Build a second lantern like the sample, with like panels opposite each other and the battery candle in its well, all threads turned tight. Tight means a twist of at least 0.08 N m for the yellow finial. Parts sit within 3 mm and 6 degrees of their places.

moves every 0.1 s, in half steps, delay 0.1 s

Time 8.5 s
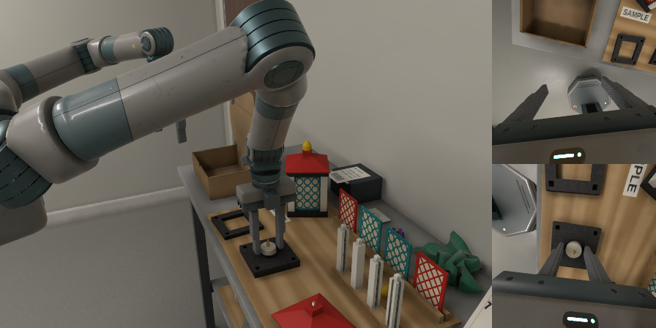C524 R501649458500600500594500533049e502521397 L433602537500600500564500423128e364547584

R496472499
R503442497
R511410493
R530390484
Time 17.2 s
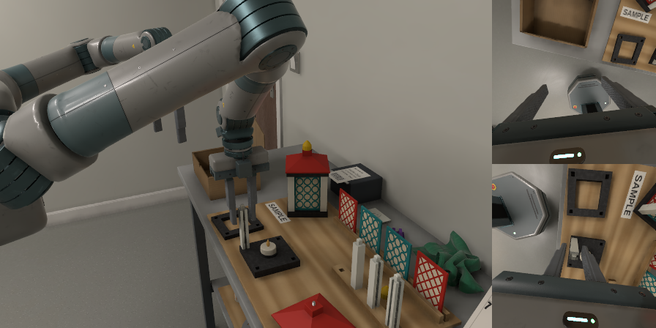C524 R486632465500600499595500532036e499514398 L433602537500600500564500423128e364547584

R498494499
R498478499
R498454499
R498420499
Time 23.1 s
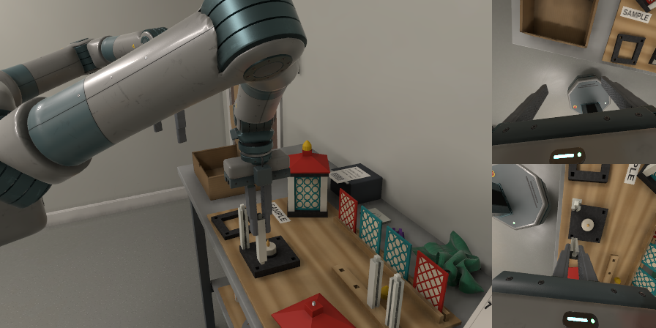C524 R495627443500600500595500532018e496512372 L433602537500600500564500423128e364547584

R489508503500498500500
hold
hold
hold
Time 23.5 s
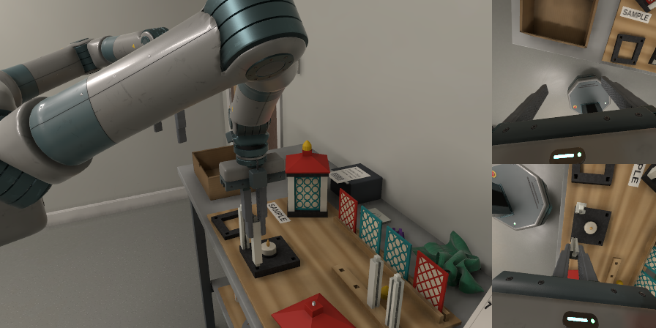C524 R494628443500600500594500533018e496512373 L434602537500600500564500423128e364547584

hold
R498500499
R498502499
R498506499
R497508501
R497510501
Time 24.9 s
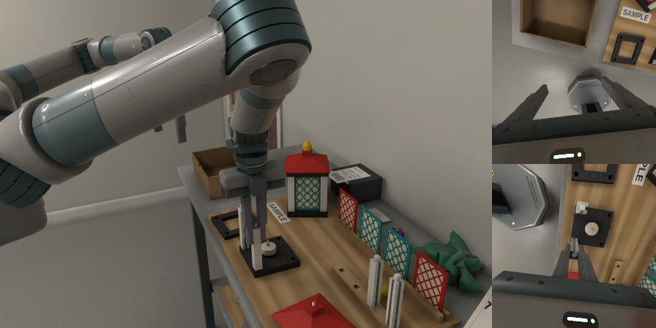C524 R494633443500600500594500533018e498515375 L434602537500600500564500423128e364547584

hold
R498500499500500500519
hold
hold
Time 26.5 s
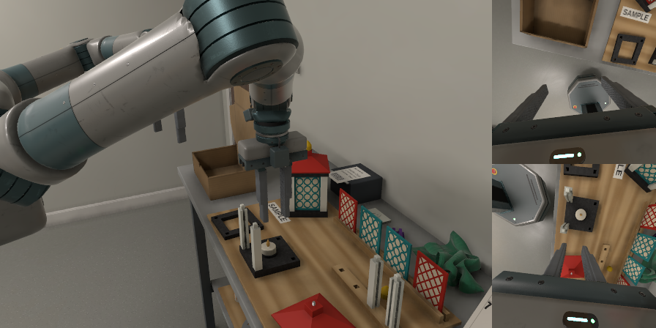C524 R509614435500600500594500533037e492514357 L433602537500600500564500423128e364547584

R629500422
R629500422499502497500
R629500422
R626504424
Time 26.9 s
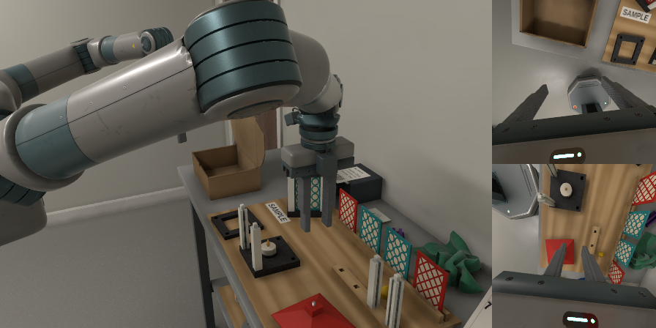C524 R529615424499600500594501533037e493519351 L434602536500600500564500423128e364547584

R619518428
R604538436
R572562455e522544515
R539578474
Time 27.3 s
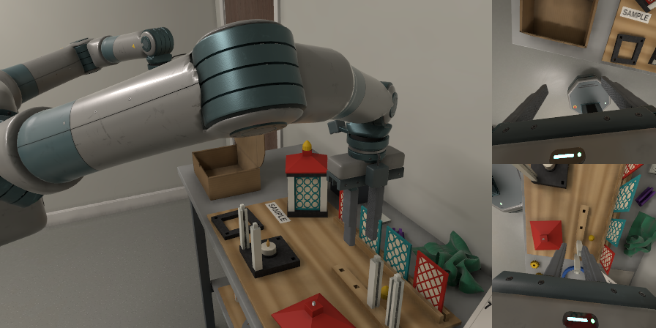C524 R547618413499600500595501532037e495525352 L434602536500600500564500423128e364547584

R516578490
R503568497501500498500
R498552499
R496538501
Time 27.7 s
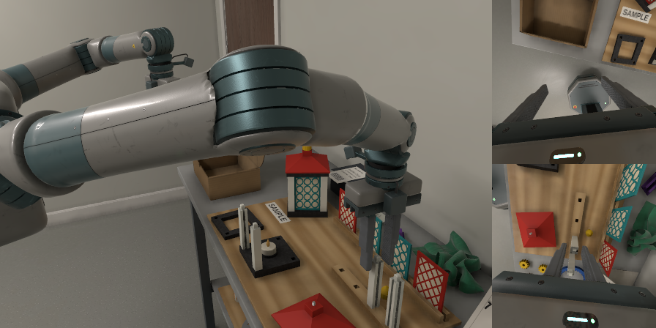C524 R551630411500600500595500532037e497530353 L434602537500600500564500423128e364547584

R497522501
hold
hold
hold
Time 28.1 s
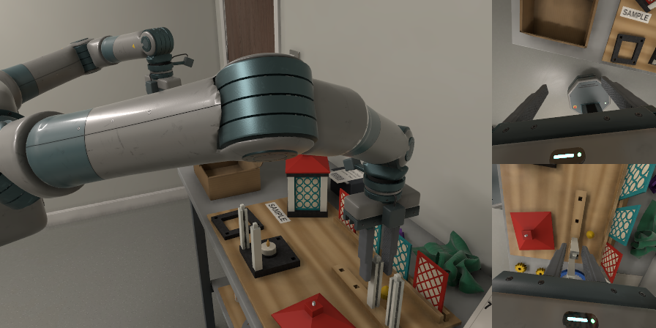C524 R551634411500600500595500532037e498531354 L434602536500600500564500423128e364547584

R496498499500500500464
hold
hold
hold
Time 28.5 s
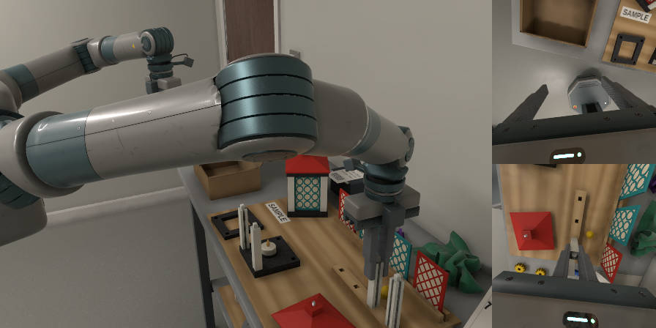C524 R551634411500600500595500532017e498531354 L434602537500600500564500423128e364547584

hold
R497486501
R497468501
R483454522500508500500
R464450550500522500500
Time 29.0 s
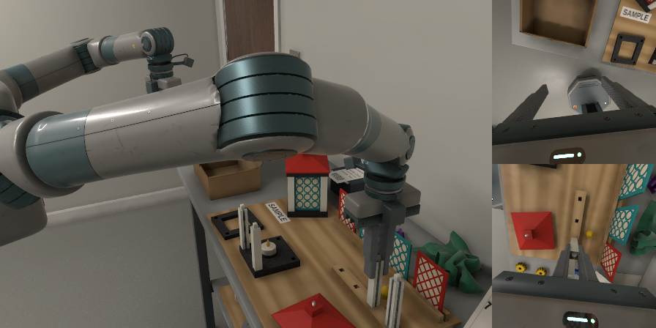C524 R551631412500600500595500532017e497529354 L434602536500600500564500423128e364547584

R440460580500544500500
R427472601500566500500e508454563
R420484611500584500500e510454576
R417492614500592500500
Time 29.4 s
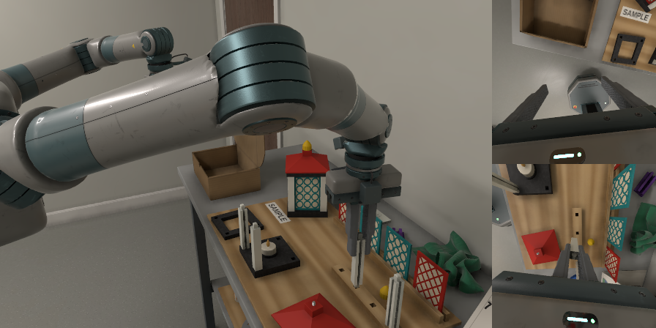C524 R542626425500600500600500504017e497522361 L433602537500600500564500423128e364547584

R416494616500596500500
R416496616502598501500
R416494616502598501500
R414494616502600501500e502466607
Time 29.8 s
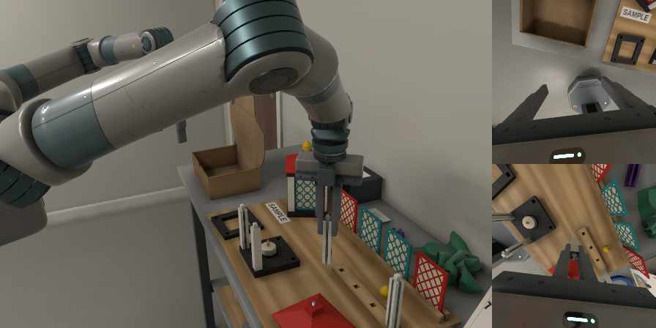C524 R529626442500600500589500455017e498514376 L434602537500600500564500423128e364547584

R416494616500598500500e504482602
R417496614500598500500e510504589
R423498608500588500500e511516579
R428498597502576501500e511520573
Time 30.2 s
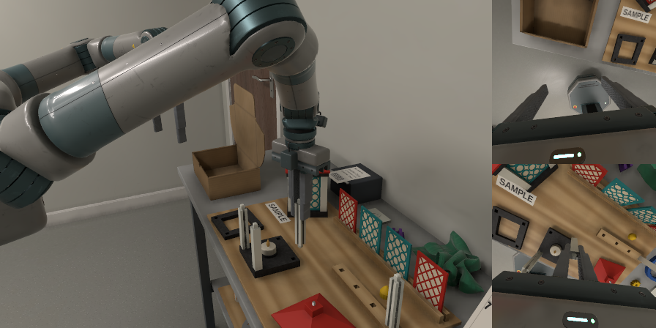C524 R517625459500600499557499418017e498512390 L433602537500600500564500423128e364547584

R439502582502556501500e511524558
R453506563502538501500e512526550
R466512542
R480514525
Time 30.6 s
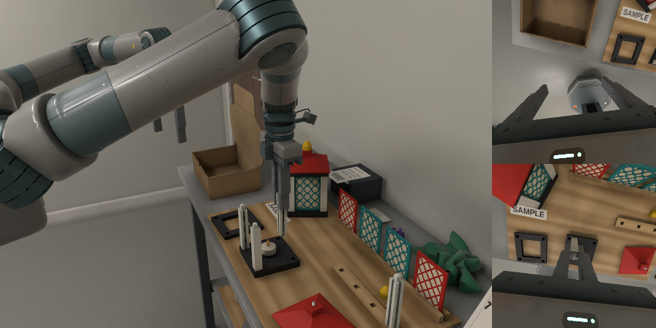C524 R509626470500600500534500406017e499514398 L433602537500600500564500423128e364547584

R490512512
R494506505
hold
hold
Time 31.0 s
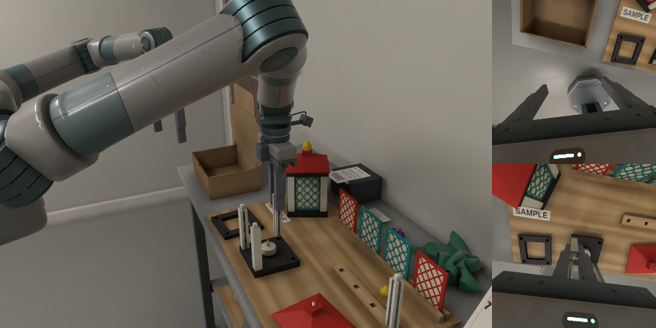C524 R508628472500600500533500406017e500515399 L433602537500600500564500423128e364547584

hold
hold
hold
R499500497
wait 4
R498500499
R498502499
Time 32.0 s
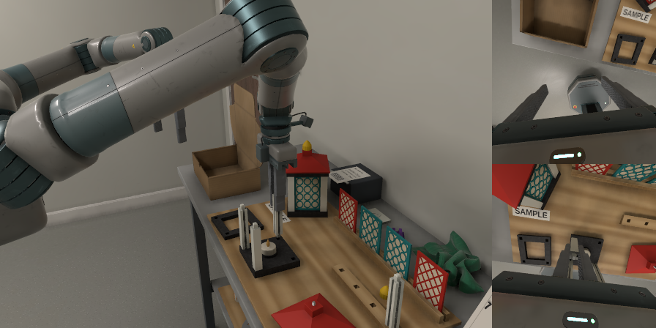C524 R508628472500600500533500406017e500515399 L433602537500600500564500423128e364547584

R498506499
R498510499
R498512499
R498514499
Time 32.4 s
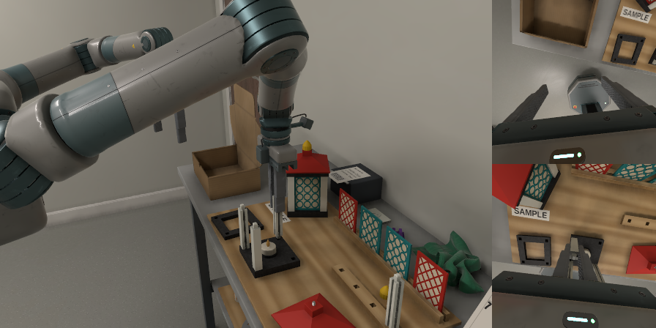C524 R508630472500600500533500406017e500516400 L433602537500600500564500423128e364547584

R498514499
R498514499
R498512499
hold
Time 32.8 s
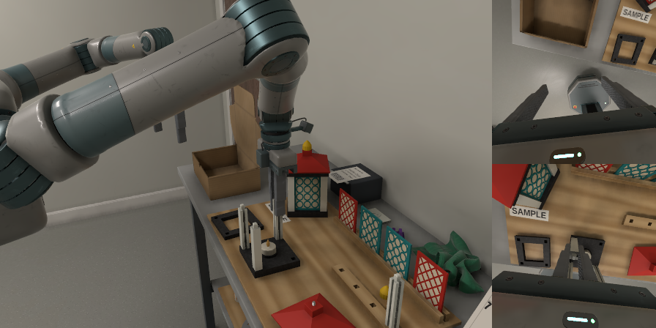C524 R508632472500600500533500406017e500517401 L433602537500600500564500423128e364547584

hold
R498498499
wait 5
R498498499500500500519
hold
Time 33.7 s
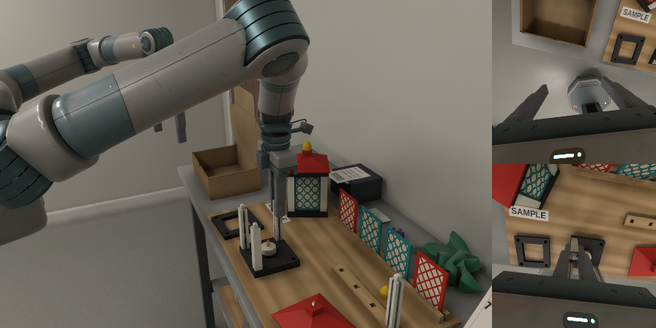C524 R508632472500600500533500406017e500517401 L433602537500600500564500423128e364547584

hold
hold
R499496497
R499482497
R499462497
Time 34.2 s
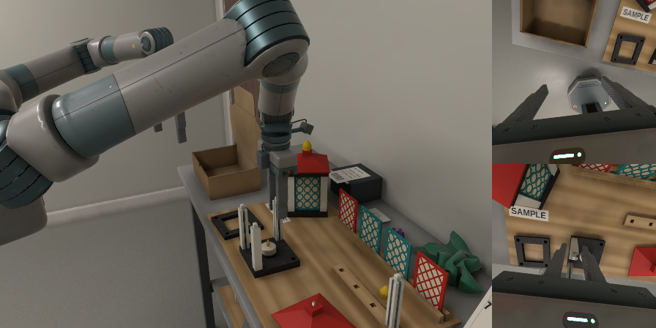C524 R508632472499600500533500406036e500517401 L433602537500600500564500423128e364547584

R498430499
R499402496
R516400469500488500500
R534416437500474500500e492486418
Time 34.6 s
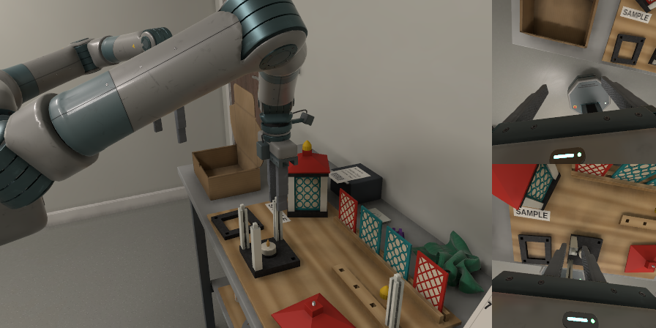C524 R508623471500600500533500406036e498511397 L433602537500600500564500423128e364547584

R557446404500452500500e501514394
R570472383500436500500e507534383
R577490373500424500500e506546380
R578498369500420500500e502550384
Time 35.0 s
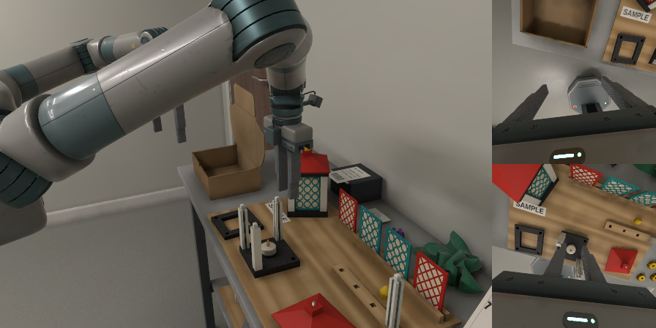C524 R517614458500600500555501416036e498514379 L433602537500600500564500423128e364547584

R576500371498418499500e498552391
R576500371498416499500e494552398
R576500371499416497500e490552405
R576500371499416497500e486552410
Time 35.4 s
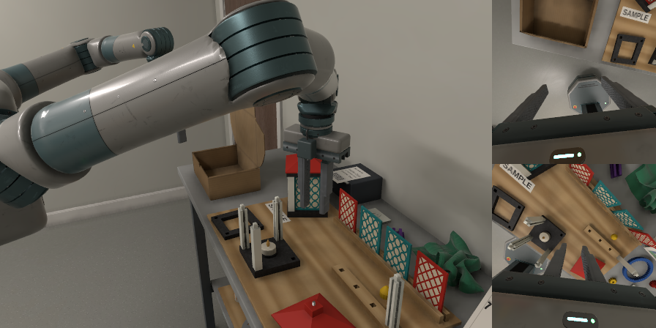C524 R529614439499600500585501447036e498522361 L434602537500600500564500423128e364547584

R576502371499416497500
R576502371498416499500
R576500369498416499500
R576502371498416499500
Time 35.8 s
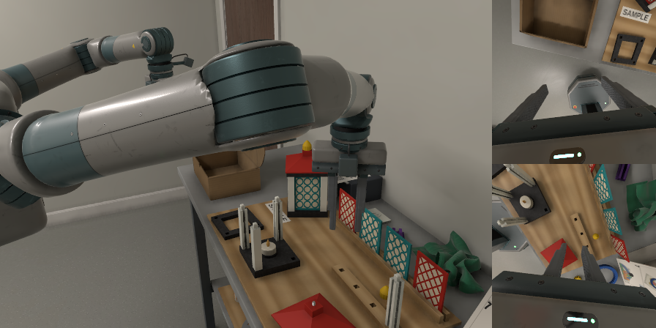C524 R541615420500600500599500487036e495529349 L434602536500600500564500423128e364547584

R572512376500426500500
R566528387500438500500
R549554417498458499500
R529574448499476497500e508522502
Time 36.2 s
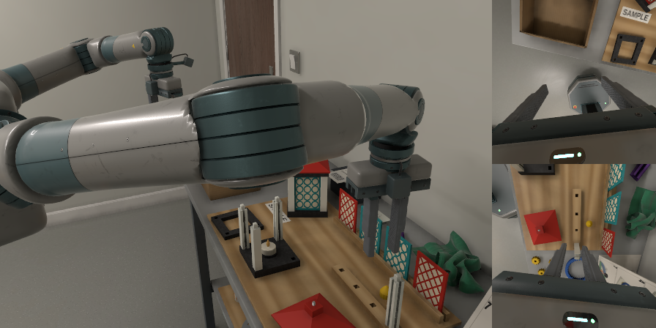C524 R553617401499600501597501525036e493535342 L434602536500600500564500423128e364547584

R511580476e512508516
R503574490e514500523
R499558497e512498523
R498542499
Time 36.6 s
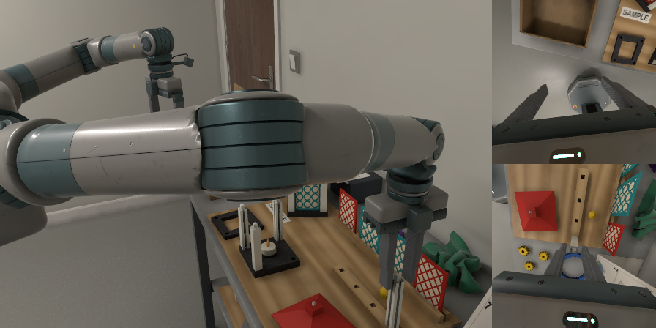C524 R556629397500600500595500532036e494536344 L434602537500600500564500423128e364547584

R496526499
hold
hold
hold
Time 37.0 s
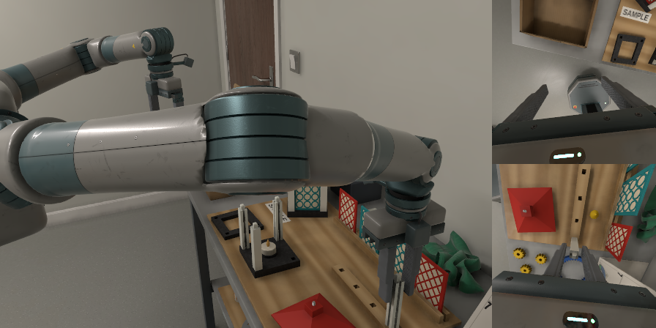C524 R556634397500600500595500532036e495536344 L434602536500600500564500423128e364547584

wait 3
R497496501
hold
hold
R497496501500500500464
hold
hold
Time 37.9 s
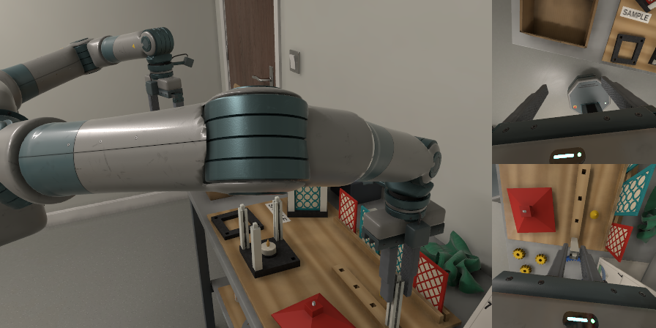C524 R556634397500600500595500532018e495536344 L434602536500600500564500423128e364547584

R497496501
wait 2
R497490501
R498474499
R488458511500506500500
R470452537500518500500
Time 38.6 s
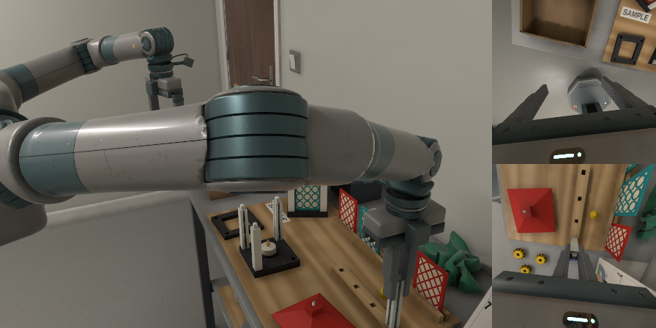C524 R556632397500600500595500532018e495535344 L434602536500600500564500423128e364547584

R449456564500538500500
R432470586500560500500
R424482596500578500500e510462543
R421490601500590500500e513462552
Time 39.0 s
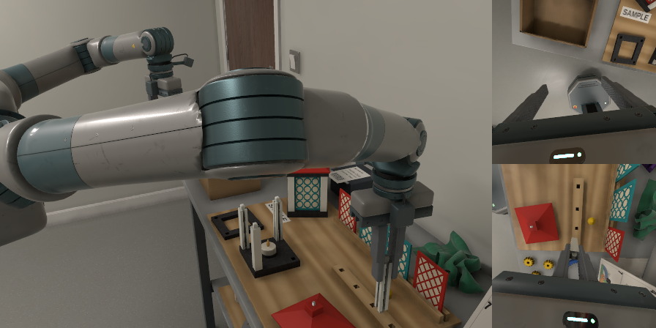C524 R549627406500600500599500512018e495529347 L433602536500600500564500423128e364547584

R421494601500596500500
R420494603502598501500
R418496602502598501500
R418494604502598501500
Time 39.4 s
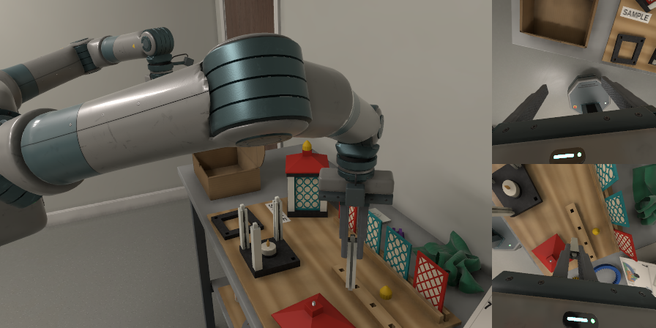C524 R538626421501600500593499464018e496523356 L434602537500600500564500423128e364547584

R418494602502598501500
R418496602500598500500e508452597
R422496597500592500500
R428498591500580500500
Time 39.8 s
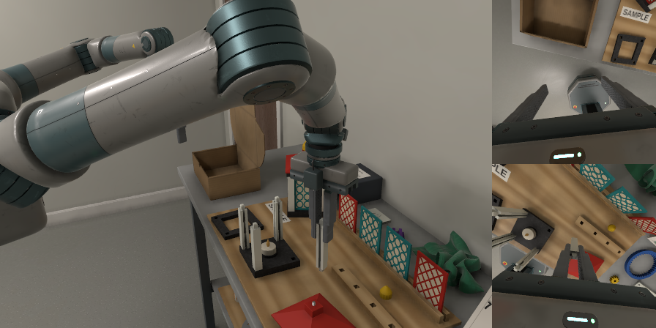C524 R526626437500600500564499423018e497515370 L434602537500600500564500423128e364547584

R438502577502562501500
R450508560502542501500
R464512541502526501500
R478514525
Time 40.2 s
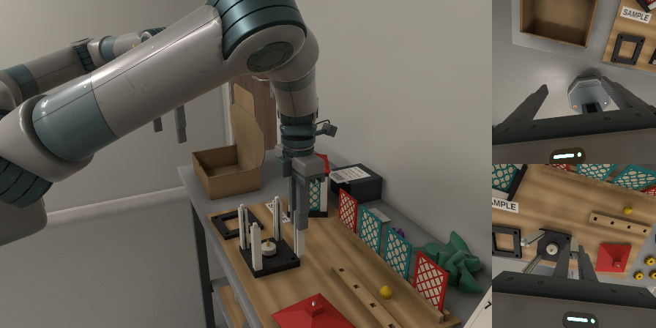C524 R516626448500600500536500407018e497510381 L433602537500600500564500423128e364547584

R488512513
hold
hold
hold
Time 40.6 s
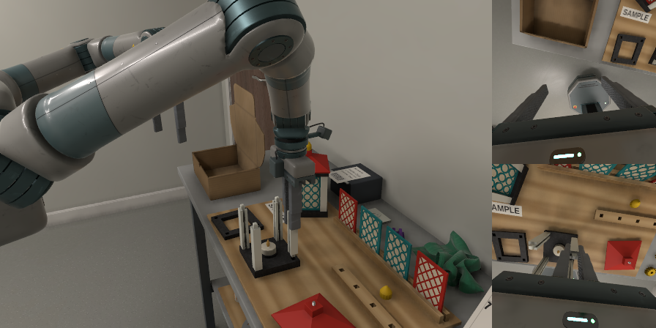C524 R515628450500600500532500405018e497510384 L434602537500600500564500423128e364547584

hold
R498498499
R498502499
R500506500
R500510500
R498512499
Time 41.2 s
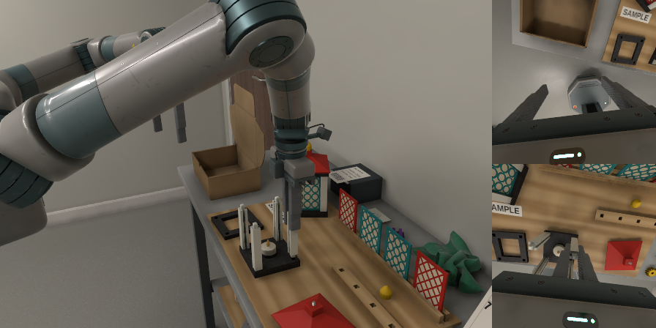C524 R515629451500600500533500405018e497511384 L433602537500600500564500423128e364547584

R498512499
R496514499
R496514499
R498512499
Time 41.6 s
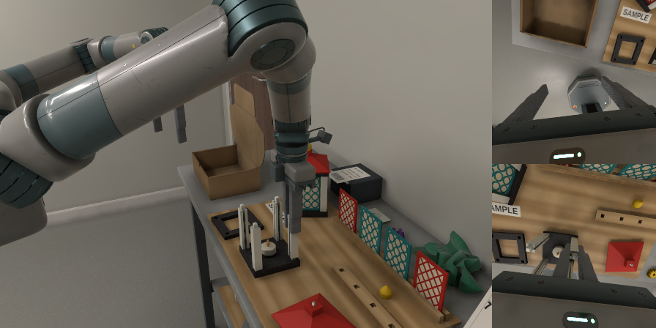C524 R515631451500600500533500405018e498512385 L433602537500600500564500423128e364547584

hold
hold
hold
R498500499500500500513
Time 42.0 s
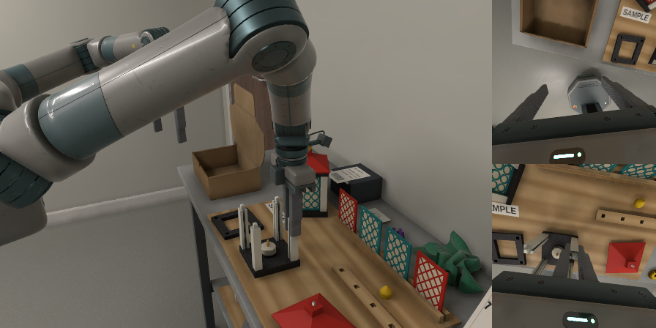C524 R515633450500600500533500405018e498512385 L433602537500600500564500423128e364547584

hold
hold
hold
R496496499
